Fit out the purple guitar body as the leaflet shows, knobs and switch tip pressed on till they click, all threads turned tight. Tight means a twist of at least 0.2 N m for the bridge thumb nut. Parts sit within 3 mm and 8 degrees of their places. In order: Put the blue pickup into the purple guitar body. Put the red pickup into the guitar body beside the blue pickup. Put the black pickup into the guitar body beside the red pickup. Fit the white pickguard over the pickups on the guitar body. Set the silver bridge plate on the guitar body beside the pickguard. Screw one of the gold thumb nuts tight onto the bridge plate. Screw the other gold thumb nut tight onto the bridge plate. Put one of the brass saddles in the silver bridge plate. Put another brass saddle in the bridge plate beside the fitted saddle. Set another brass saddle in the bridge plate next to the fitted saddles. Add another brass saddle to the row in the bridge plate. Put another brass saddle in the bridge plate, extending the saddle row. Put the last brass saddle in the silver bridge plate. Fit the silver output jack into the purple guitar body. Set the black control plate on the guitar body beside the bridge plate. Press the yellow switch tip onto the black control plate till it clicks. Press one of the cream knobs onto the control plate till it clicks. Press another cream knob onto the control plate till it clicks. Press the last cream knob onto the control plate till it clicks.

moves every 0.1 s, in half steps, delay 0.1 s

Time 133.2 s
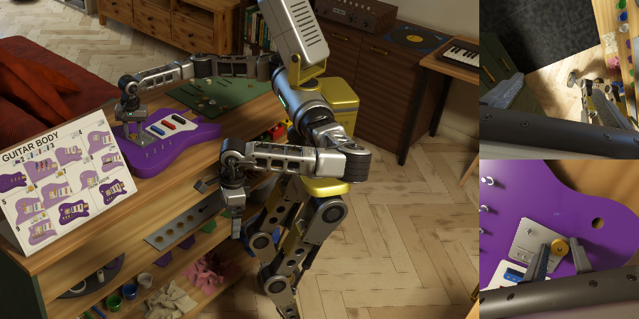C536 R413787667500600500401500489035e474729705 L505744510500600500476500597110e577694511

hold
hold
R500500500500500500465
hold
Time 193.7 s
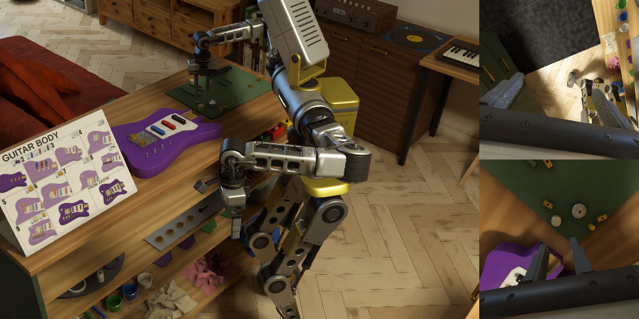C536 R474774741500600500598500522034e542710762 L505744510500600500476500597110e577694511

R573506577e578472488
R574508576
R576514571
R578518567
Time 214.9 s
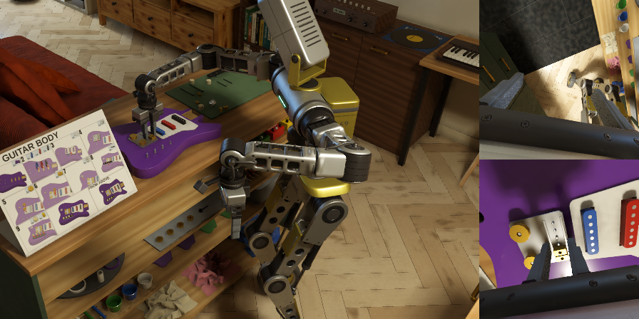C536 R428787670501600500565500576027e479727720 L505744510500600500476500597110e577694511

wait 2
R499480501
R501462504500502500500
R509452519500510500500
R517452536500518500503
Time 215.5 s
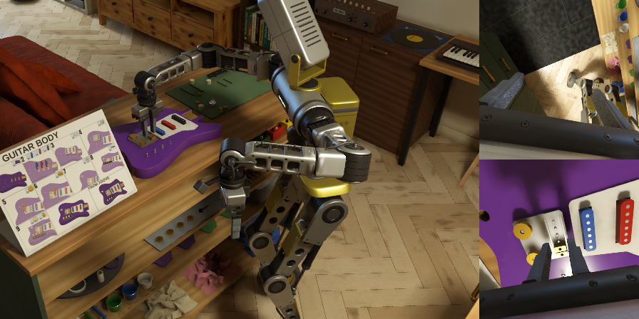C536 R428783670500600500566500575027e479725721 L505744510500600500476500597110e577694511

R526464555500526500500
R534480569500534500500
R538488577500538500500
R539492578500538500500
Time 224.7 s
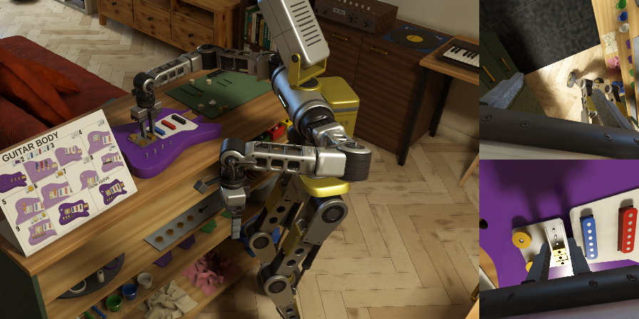C536 R426787672500600500565500576028e479727720 L505744510500600500476500597110e577693511

hold
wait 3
R500484500
R500466503
R508454517500494500500
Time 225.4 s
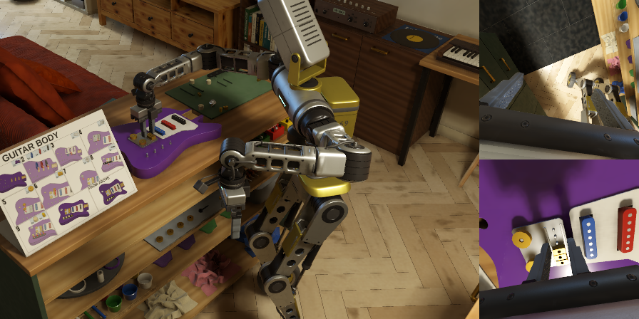C536 R426785672500600500565500576027e479727720 L505744510500600500476500597110e577693511

R517452536500486500500
R527464562500476500500
R536480584500468500503
R540488594500466500500
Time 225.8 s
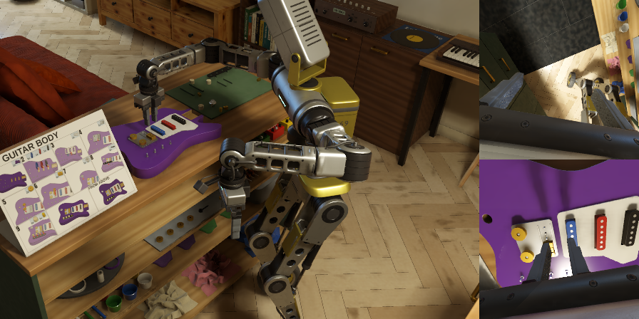C536 R429776680500600500557500582027e483723728 L505744510500600500476500597110e577693511

R540490594499466499500
R541494592500464497500
R543498594501464499500
R542500594500466500500
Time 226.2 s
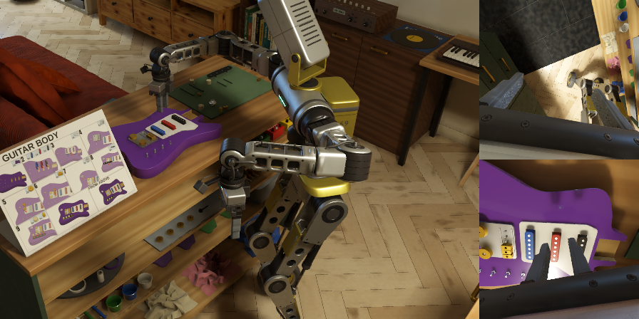C536 R438774701500600500533500594030e496722744 L505744510500600500476500597110e577693511

R541502595500466500500
R540508594500464500500
R541512592501464499500
R541518592501464499500
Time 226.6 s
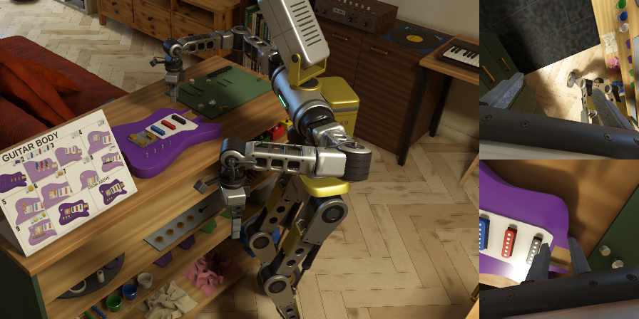C536 R447774722500600500507500600030e512722755 L505744510500600500476500597110e577693511

R540520591500464500500
R540522591500464500500
R541522592500464500500
R541522592500466500500
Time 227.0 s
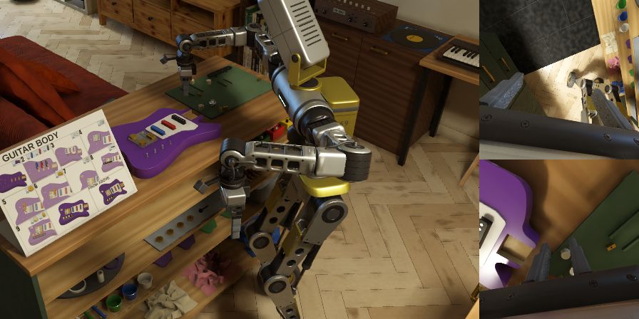C536 R456779742500600500480500598030e526720760 L505744510500600500476500597110e577693511

R540522591500466500500e545500511
R536520584501468499500e534502507
R531516572500470500500e528502507
R524512556500476500500
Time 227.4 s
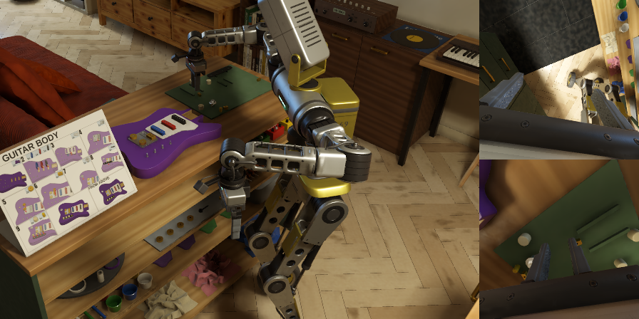C536 R465784762500600500456500590030e536720763 L505744510500600500476500597110e577694512

R518510540500484500500
R508506520
hold
R500500500
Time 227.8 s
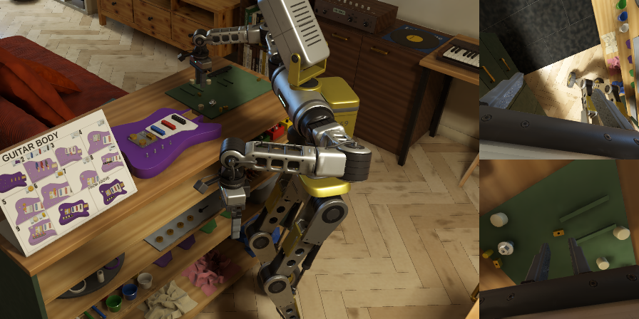C536 R469786771500600500445500583030e539720763 L505744510500600500476500597110e577693512

hold
R500502500
R500514500
R499526499500498500500
R499536499
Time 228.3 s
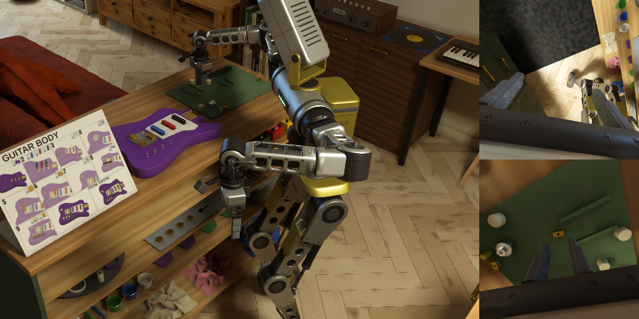C536 R469788771500600500445500583030e539720763 L505744510500600500476500597110e577693512

R500540500
R500536500
R500528500
R500516500
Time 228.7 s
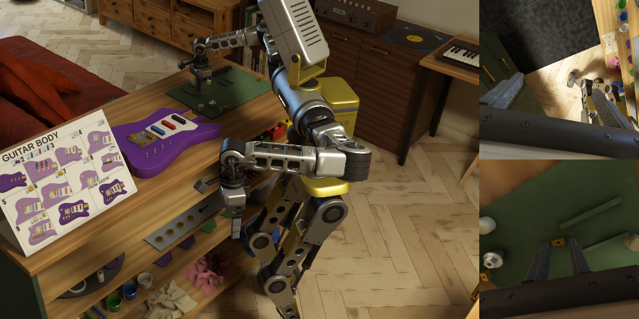C536 R468796771500600500444500583030e537720763 L505744510500600500476500597110e577693512

hold
hold
R500498500500500500470
hold
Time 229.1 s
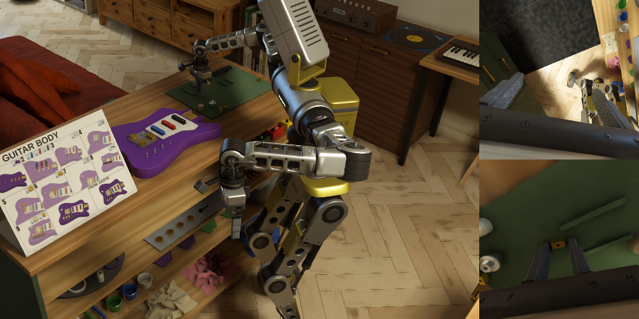C536 R468797771500600500444500583030e537720763 L505744510500600500476500597110e577693512

hold
hold
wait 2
R500484500
R499466499
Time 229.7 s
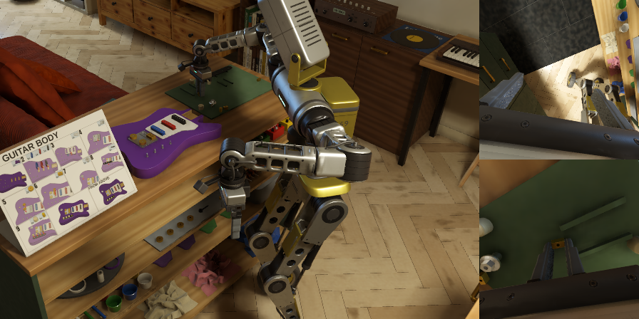C536 R469797771500600500444500583019e537720763 L505744510500600500476500597110e577693512

R496448493500496500500
R492442483500490500500
R483452464500480500500
R474468445501470499500
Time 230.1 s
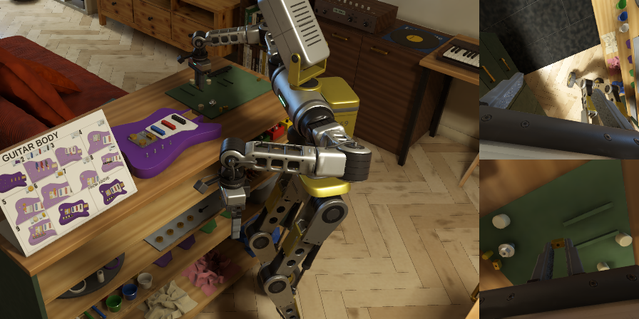C536 R467785768500600500440500580019e538719763 L505744510500600500476500597110e577693512

R469478436501466499500
R470480435499464499500
R472480436497464500500
R470480435500464500500
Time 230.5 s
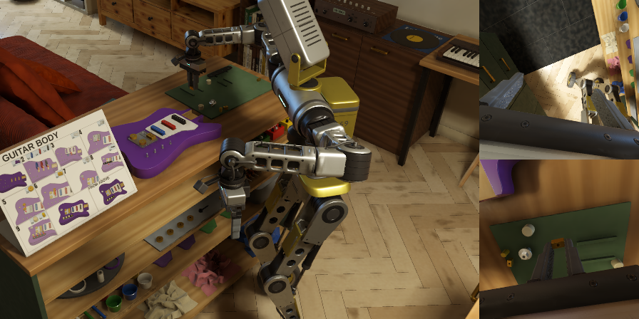C536 R461780755501600500421500561019e533720762 L505744510500600500476500597110e577693512

R469482436500464500500
R468486435500464500500
R469488433499464501500
R469488433500464500500
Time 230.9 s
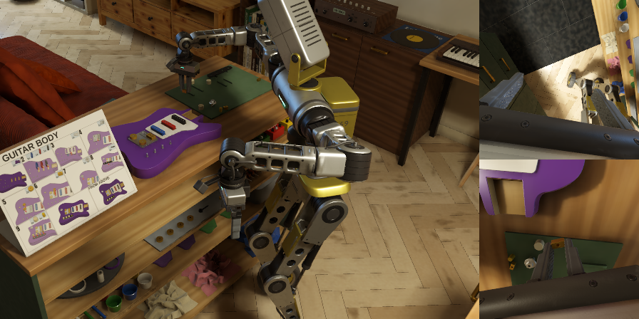C536 R454776740500600500407500537019e524721760 L505744510500600500476500597110e577693512

R469488433500466500500
R469490433500466500500e451496479 Le500500500
R470494435499464499500
R468496435499464501500
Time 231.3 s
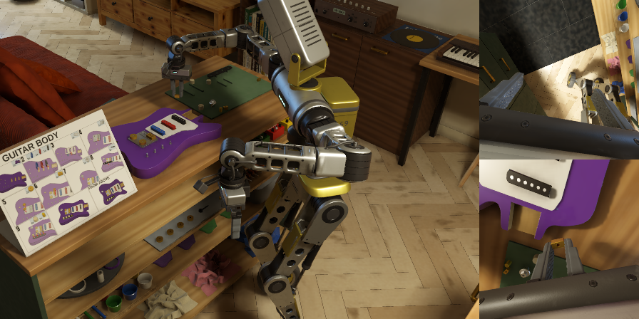C536 R447774725500600500401500511019e514721756 L505744510500600500476500597110e577693512

R469504433499464501500
R469506433500464500500
R469508433500464500500
R469508433500466500500
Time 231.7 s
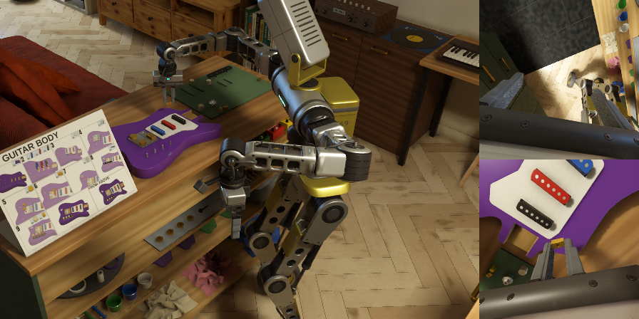C536 R440775711500600500402500483019e503721749 L505744510500600500476500597110e577693512

R469510433500466500500
R469510436500464500500
R469512436499464501500
R470514435499464501500
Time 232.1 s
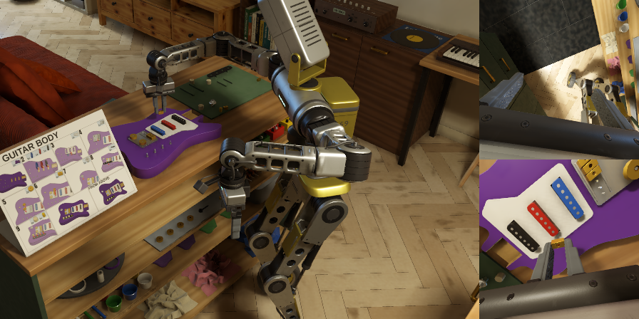C536 R434777696501600500410501457019e492722740 L505744510500600500476500597110e577693512

R469516433500464500500
R470516435500466500500
R473514441500468500500
R475512449499472501500
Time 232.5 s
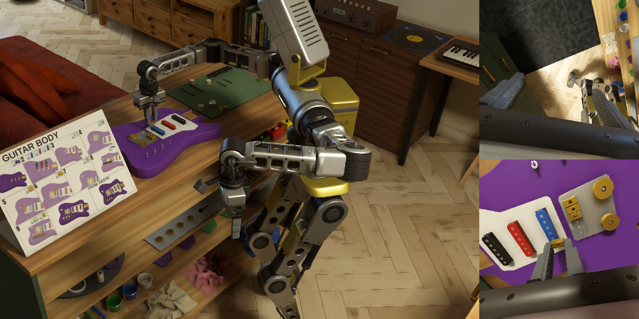C536 R427780682501600500425501434019e483724729 L505744510500600500476500597110e577693512

R481508461499478501500
R487506471500484500500
R494504484
hold
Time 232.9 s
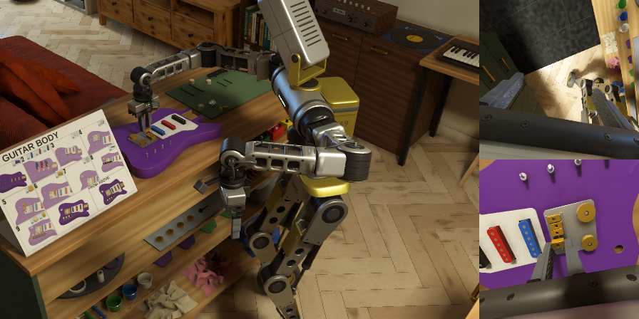C536 R423782674501600500436501424019e479725720 L505744510500600500476500597110e577693512

hold
hold
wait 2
R500504500
R500508500
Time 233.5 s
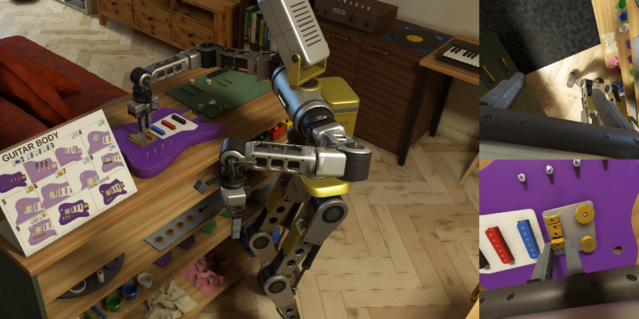C536 R423782673501600500435500424019e479725719 L505744510500600500476500597110e577693512

R500512500
R501512501
R501512501
R500512500
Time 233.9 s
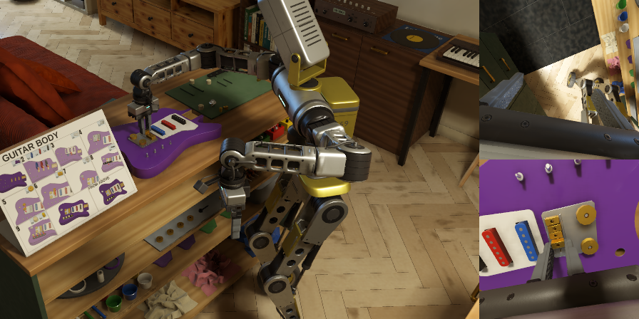C536 R423785674501600500435500424019e479726719 L505744510500600500476500597110e577693512

R500510500
R500506500
hold
hold
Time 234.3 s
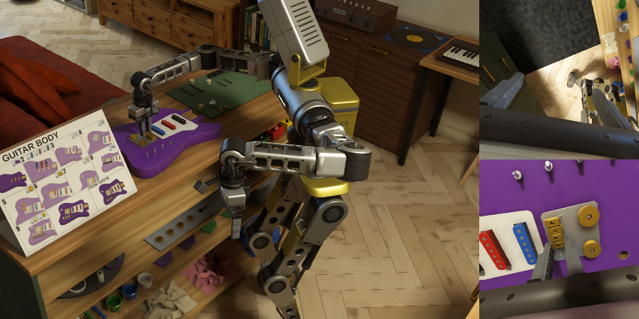C536 R423787674501600500435500424019e479727719 L505744510500600500476500597110e577693512

R500500500500500500510
R500500500500500500508
hold
hold
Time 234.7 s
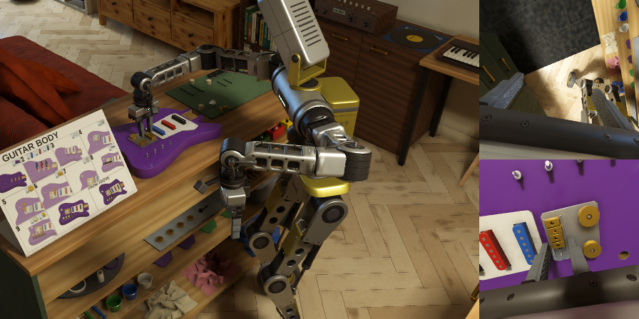C536 R423787674501600500435500424027e479727719 L505744510500600500476500597110e577693512

hold
hold
R500480500
R501462501
R511454512501508501500
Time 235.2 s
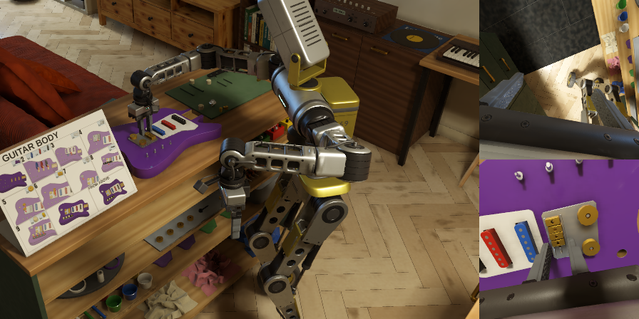C536 R423784674501600500435500424027e479726720 L505744510500600500476500597110e577693512

R523456528500518500500
R533466545500528500500
R541482554500536500500
R546490556500538500500
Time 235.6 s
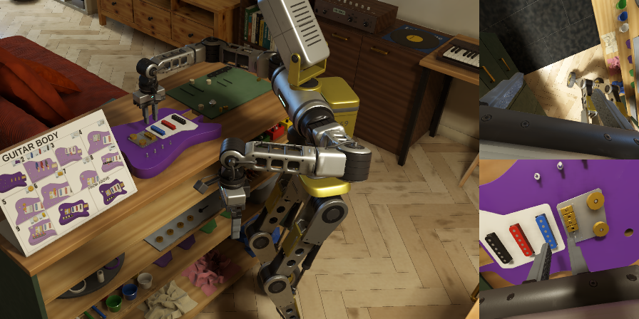C536 R429776681500600500424500435027e482723727 L505744510500600500476500597110e577693512

R546490556500538500503
R546492556501538499500
R545494559500538497500
R545498559499538499500
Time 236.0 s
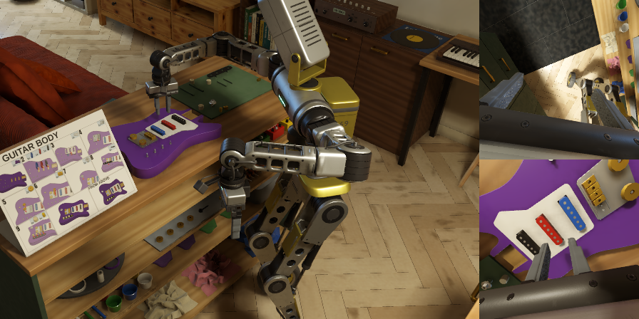C536 R439774693500600500408500460030e492722740 L505744510500600500476500597110e577693512

R545500559500538500500
R547500557500538500500
R546500556500538500500
R544500557501538499500
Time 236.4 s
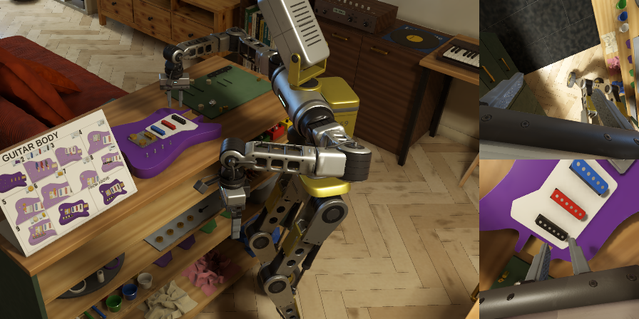C536 R449773707500600500401500489030e504722750 L505744510500600500476500597110e577693512

R543500559501538499500
R543500561500538500500
R543500561500538500500
R541500560499536499500
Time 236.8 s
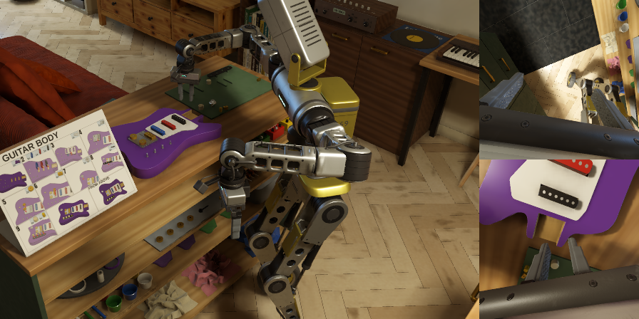C536 R459773720500600500402500518030e518721758 L505744510500600500476500597110e577693512

R541500560499536499500
R543500561501538499500
R544500560501538499500
R543500559500538500500e563502510
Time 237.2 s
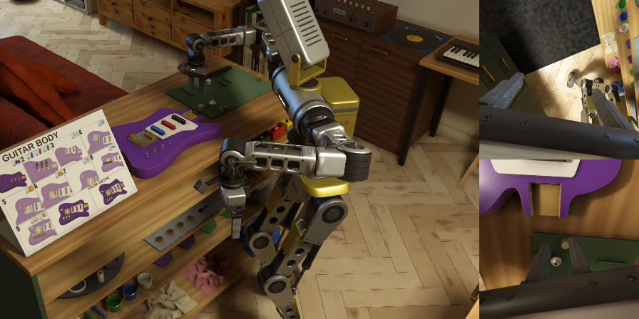C536 R468773733500600500411500546030e532720762 L505744510500600500476500597110e577693512

R544500557500538500500e563504507
R546500556500538500500e562502503
R547500557500538500503
R545500559501538499500
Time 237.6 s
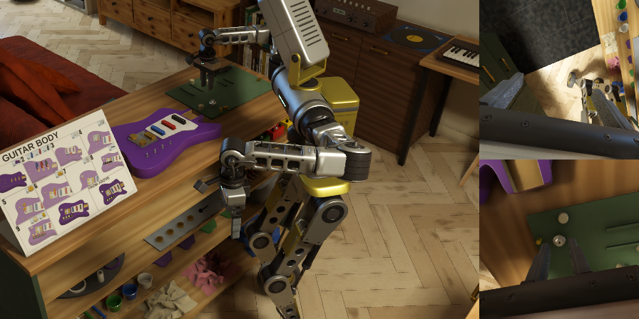C536 R478773746500600500428500569030e547720763 L505744510500600500476500597110e577693512

R545500559501538499500
R548502556500538500500
R550504555500538500500e554504491
R549504553500538500500
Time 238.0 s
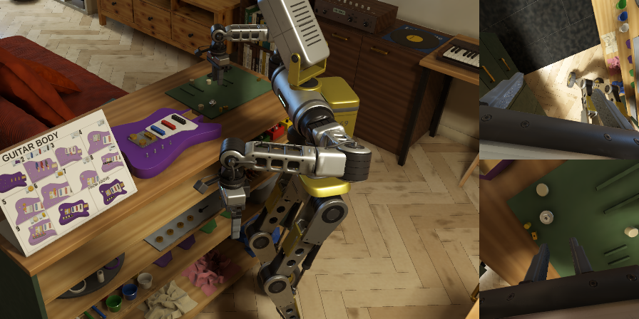C536 R489774759500600500451500587033e559719762 L505744510500600500476500597110e577693511

R547502554500538500500
R550504555501536499500
R550506555501536499500
R547510554500538500500
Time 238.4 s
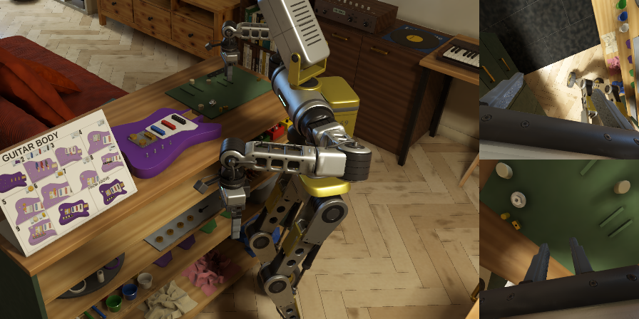C536 R500775771500600500478500598033e570719760 L505744510500600500476500597110e577693511

R544514557500538500500e530506489
R544514557500538500500e522508491
R544514557501538499500e522508491
R546516556501538499500
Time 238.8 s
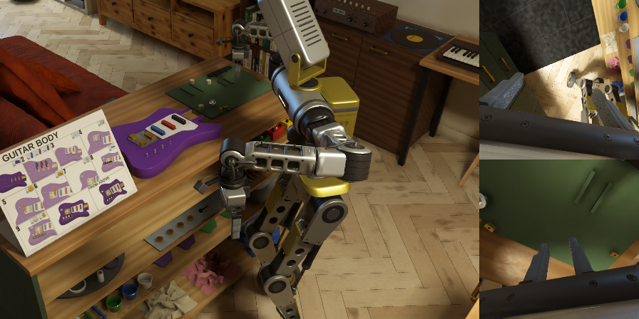C536 R510777783500600499508501600033e576719757 L505744510500600500476500597110e577693511

R544516554500538500500
R544516557501538501500
R544516557503538500500
R543516556501538499500
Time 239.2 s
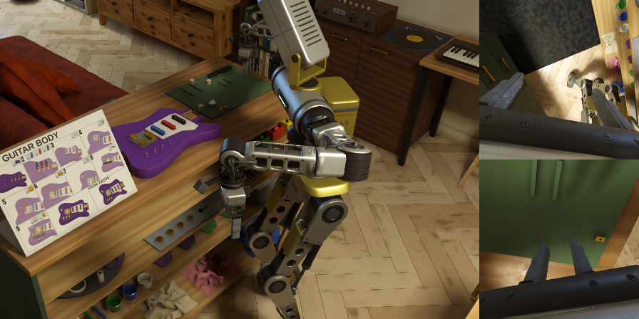C536 R520781796500600500536500593033e579720756 L505744510500600500476500597110e577693511

R543514556500536500500e499508501
R542514551500534500500e496512501
R538512547500532500500e494510503 Le499502499
R528510537500524500500
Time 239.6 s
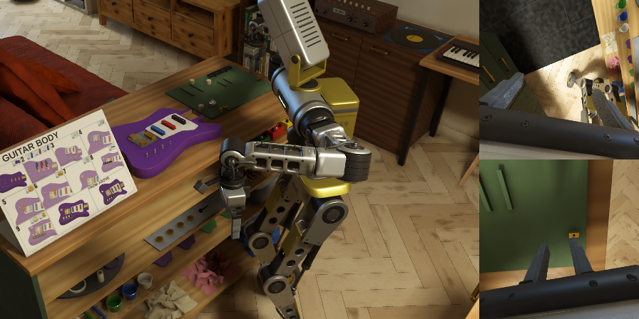C536 R529784808500600499560500580033e579722756 L505744510500600500476500597110e577694512

R519508523501516499500
R509504513501508499500
hold
R500500500
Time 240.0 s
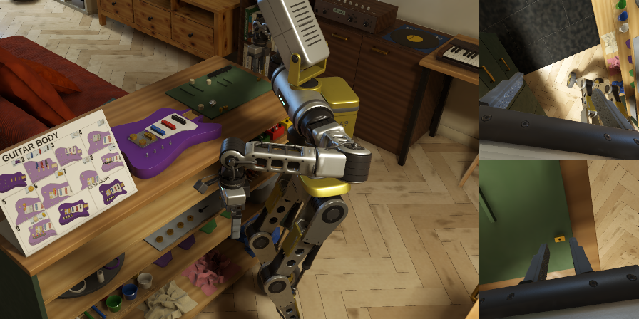C536 R532786813500600500568500573033e577722757 L505744510500600500476500597110e577694511

hold
R500502500
R500512500
R499526499
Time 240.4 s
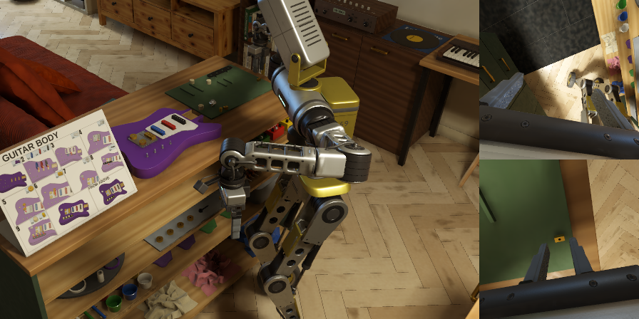C536 R532786812500600500568500573033e577722757 L505744510500600500476500597110e577694511

R499536499
R500540500
R500536500
R500528500
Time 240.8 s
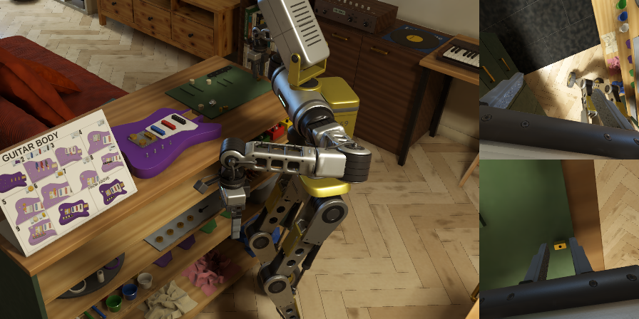C536 R532794812500600500568500573033e576725757 L505744510500600500476500597110e577694511

R500516500
hold
hold
R500498500500500500467
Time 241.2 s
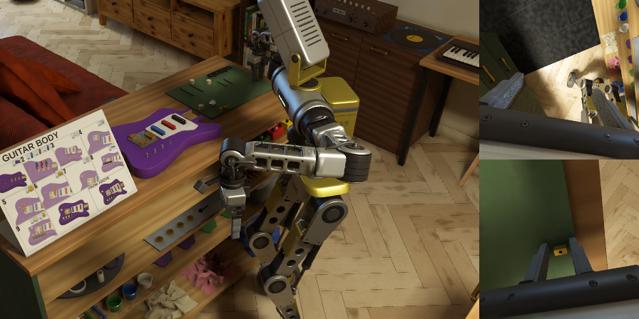C536 R532797812500600500568500573033e576726757 L505744510500600500476500597110e577694511

hold
hold
hold
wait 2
R500484500e506502495
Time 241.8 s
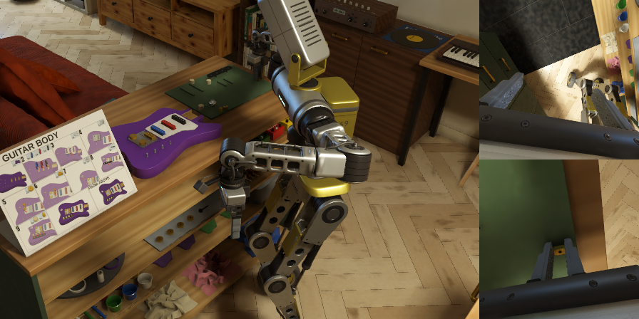C536 R532797812500600500568500573019e576726757 L505744510500600500476500597110e577694511

R499466499
R495450491
R485442481
R465448459
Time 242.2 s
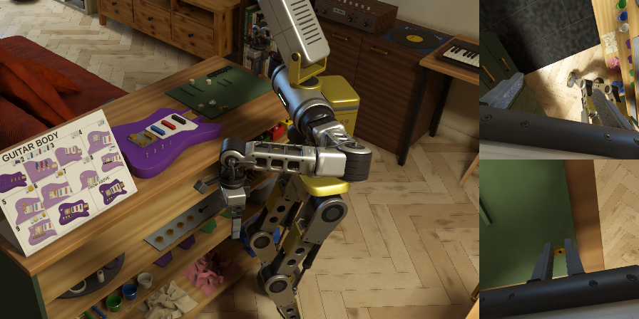C536 R531788811500600500568500573019e577724757 L505744510500600500476500597110e577693511

R448460437
R440468425e507492499
R437472422
R436474421499498501500
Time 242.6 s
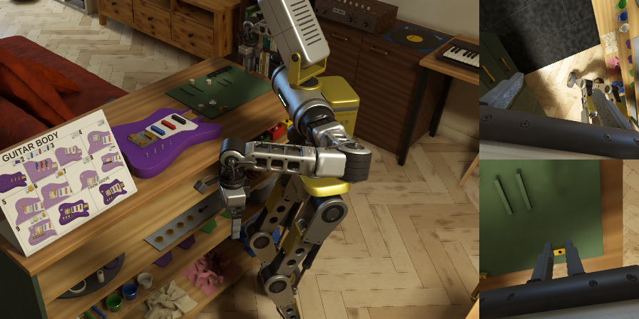C536 R520780797500600501568499573019e579720756 L505744510500600500476500597110e577693511

R434478419
R434482422e477498510
R434484422e467504514
R433488421e458504517
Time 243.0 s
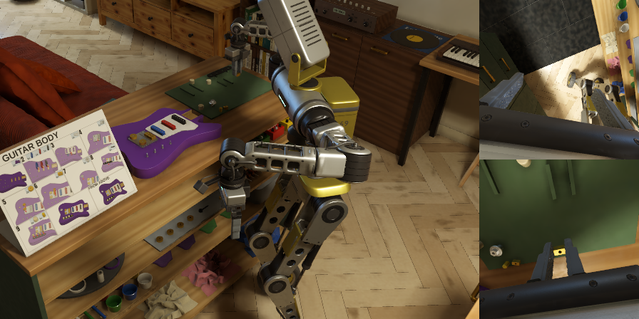C536 R506775779500600500568500574019e575718757 L505744510500600500476500597110e577694511

R431492419500498500500e448500517
R433496421e440500517
R433500421e436502516
R433500421e431504514
